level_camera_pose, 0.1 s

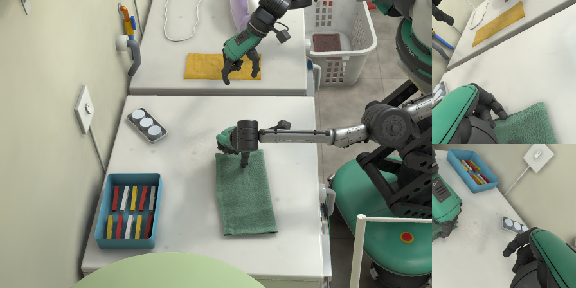R -1 1008 1146, 1 100 0, -95 0 -32, 41, tips 15 8 124, 15 85 125, 6 43 74, -10 40 66, -22 39 60. L -12 1146 981, -1 100 0, 33 0 -94, 20, tips 15 -23 124, 16 -71 125, 7 -44 74, -10 -40 66, -21 -39 60. Camera 1166, -5 74 67, 100 7 0
R500752537501600500405500468041t500500500i500500500m500500500r500500500l500500500 L497787495499600500533500406020t500500500i500500500m500500500r500500500l500500500

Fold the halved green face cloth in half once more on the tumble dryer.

L497787495499600500533500406021t500501501m500501499
